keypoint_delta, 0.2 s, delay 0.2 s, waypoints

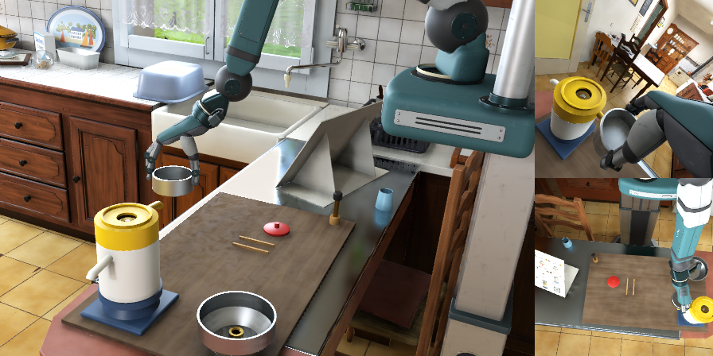R -172 475 1096, -2 99 -13, -98 0 20, 82, tips 15 0 125, 21 97 126, 4 97 125. Camera 750, 2 39 92, 100 -6 0

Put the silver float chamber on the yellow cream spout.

R448492431488500513514499488t501511501i499493501m501495500
